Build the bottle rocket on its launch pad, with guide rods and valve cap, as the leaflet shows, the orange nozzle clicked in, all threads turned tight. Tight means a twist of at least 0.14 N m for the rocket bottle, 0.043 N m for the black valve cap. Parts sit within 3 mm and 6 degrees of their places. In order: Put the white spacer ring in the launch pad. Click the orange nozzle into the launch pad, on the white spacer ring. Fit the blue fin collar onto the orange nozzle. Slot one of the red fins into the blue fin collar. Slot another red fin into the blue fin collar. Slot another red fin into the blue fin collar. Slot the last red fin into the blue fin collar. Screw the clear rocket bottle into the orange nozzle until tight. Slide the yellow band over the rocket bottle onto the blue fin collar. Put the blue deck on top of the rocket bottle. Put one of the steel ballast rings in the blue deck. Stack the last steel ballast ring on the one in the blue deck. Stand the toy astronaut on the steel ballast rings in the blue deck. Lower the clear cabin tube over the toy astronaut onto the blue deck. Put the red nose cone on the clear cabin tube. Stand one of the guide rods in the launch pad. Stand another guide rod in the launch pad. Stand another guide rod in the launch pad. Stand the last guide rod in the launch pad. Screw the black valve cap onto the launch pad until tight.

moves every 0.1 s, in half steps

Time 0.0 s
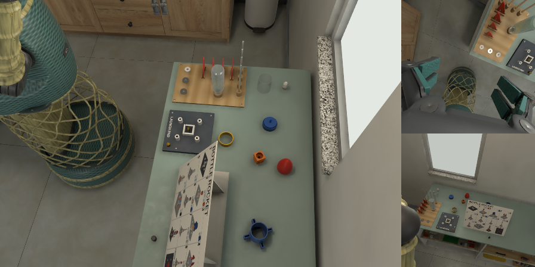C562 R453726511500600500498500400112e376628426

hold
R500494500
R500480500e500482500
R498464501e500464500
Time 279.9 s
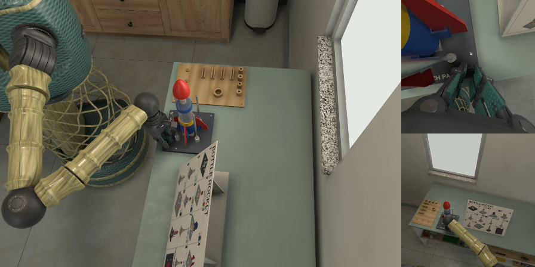C562 R449799401513599492449500414022e359735317

R495500491500426500500
R497500490500418500500
R501500489500414500500e458532499
R501500489500414500500e466526500
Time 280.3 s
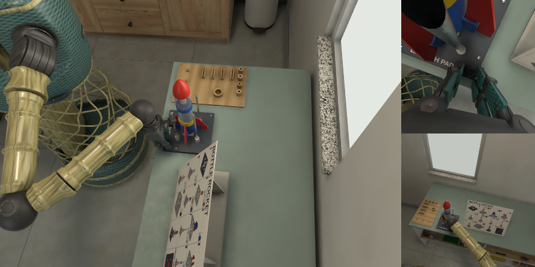C562 R448799399515599501507500400027e350742317

R503500489499414498500e473522502
R505500490499412498500
R506498492500410500500
R508498493500412500500
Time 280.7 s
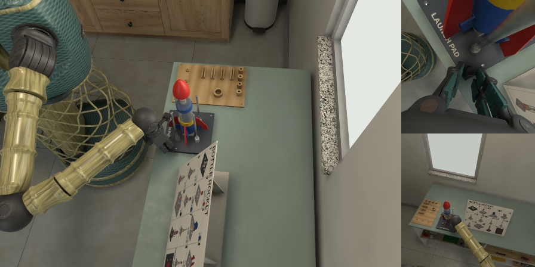C562 R449799396512599510567500426027e347744317

R509500495500422500500
R507500496500434500483
R504498499499460498500
R502498499
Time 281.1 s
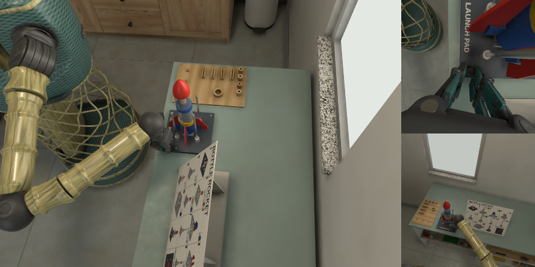C562 R450799395506599515594500465017e349742317

hold
R502498499500506500500
R498498501500528500500
R497498503500556500500
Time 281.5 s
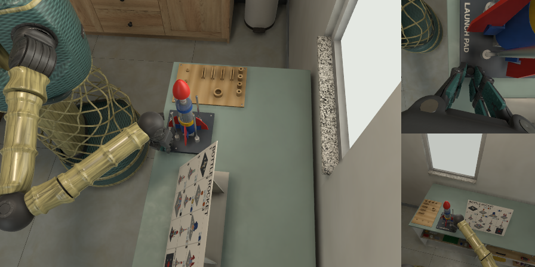C562 R450799395507599514591500458017e348742317

R494498506498576501500
R494498508498588501500
R495498510500592500500e501508502
R497498509500592500500
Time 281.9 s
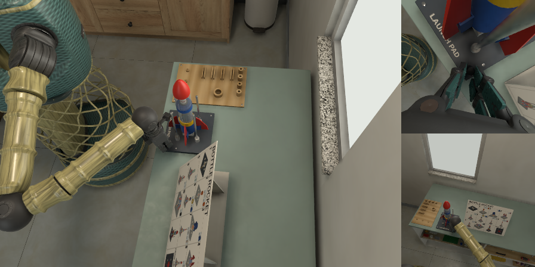C562 R449799397513599508558499418017e347744317

R497498511500590500500
R500500513500588500500
R502500512500588500500
R502498512503586501500
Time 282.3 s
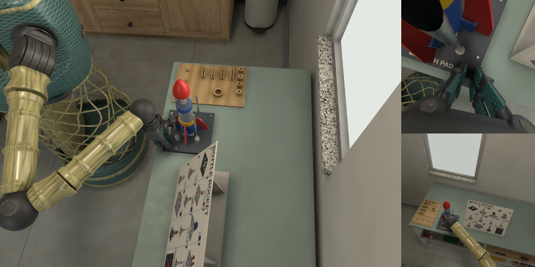C562 R449799400516599497487499401017e353740317

R502498512503578501500
R501498510500566500500
R500498506500540500500
R501498504
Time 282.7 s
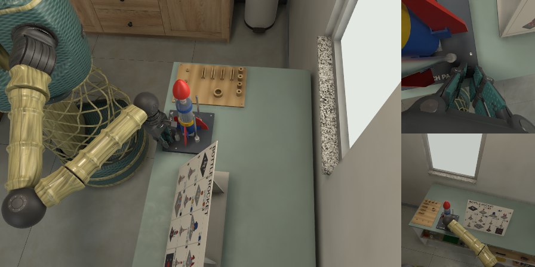C562 R449799401512599490443499418017e361734317

hold
hold
R497498499500468500510
R496498493502434499500
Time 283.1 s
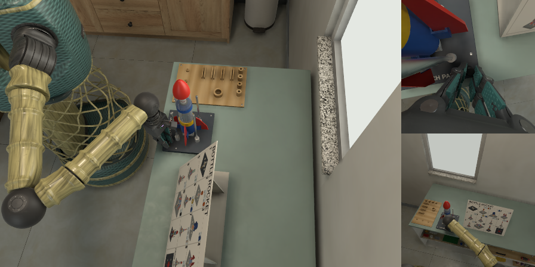C562 R449799401513599492450499413017e360735317

R497498490502418499500
R498500488499416498500
R499502490499414498500
R501500491500414500500
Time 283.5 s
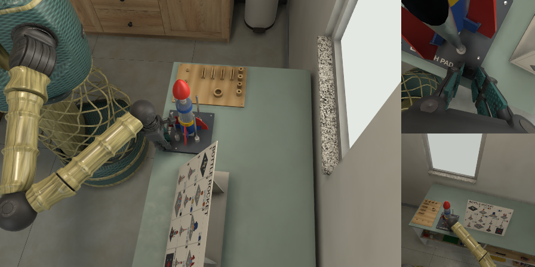C562 R449799399516599500503500400027e350742317

R503498489500414500500
R505498490500412500500e485514501
R506500492500410500500
R508500493499410498500
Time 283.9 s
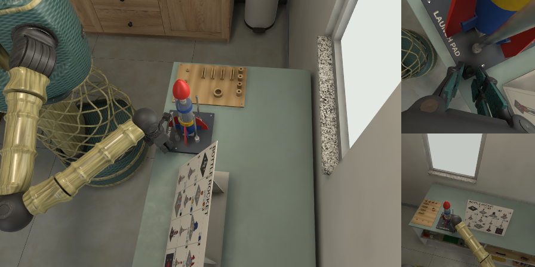C562 R449799396511599511570500429027e347744317

R511500494499410498500
R511498496500408500500
R512498498500410500500
R513500500500418500500
